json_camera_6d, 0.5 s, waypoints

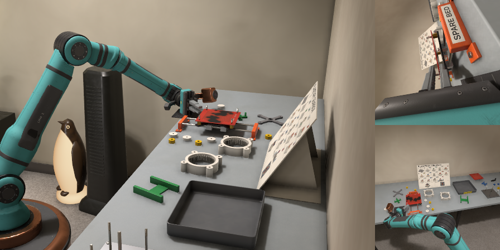R 49 -68 1958, 52 34 -78, -3 93 38, 12. Base. Camera 687, 2 -94 -35
{"arm": {"position": [0.049, -0.068, 1.958], "rotation": [-0.851, 0.172, -0.497, -0.033, 0.925, 0.378], "gripper": 0.012}, "base": [0.000, 0.000, 0.000]}

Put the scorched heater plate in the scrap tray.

{"arm": {"position": [0.066, -0.057, 1.931], "rotation": [-0.851, 0.172, -0.497, -0.033, 0.925, 0.378], "gripper": 0.012}, "base": [0.000, 0.000, 0.000]}
